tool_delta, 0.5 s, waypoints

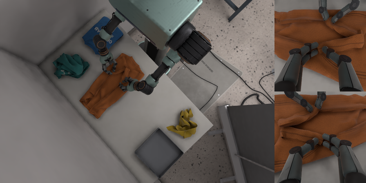R -169 1296 277, 22 78 -58, -82 -18 -54, 10, tips 0 -13 146, 12 13 147, -12 14 147. L -92 1294 192, -62 75 22, 53 19 83, 10, tips 0 13 146, 12 -13 147, -12 -14 147. Base. Camera 1322, 0 99 10, 100 0 0

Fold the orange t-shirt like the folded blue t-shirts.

R500499500500500500491t500511500i500490500m500490500 L500502500500500500491t500489500i500510500m500510500
